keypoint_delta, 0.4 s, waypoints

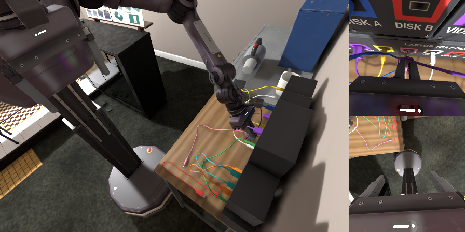R -217 181 245, 0 100 0, -62 0 -78, 110. L 228 611 367, 48 80 -35, -61 1 -80, 8. Base. Camera 676, -12 77 63, 99 16 0

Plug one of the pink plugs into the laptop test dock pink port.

R502501498500499501500499501 L513495490514490498503491485 B500500500
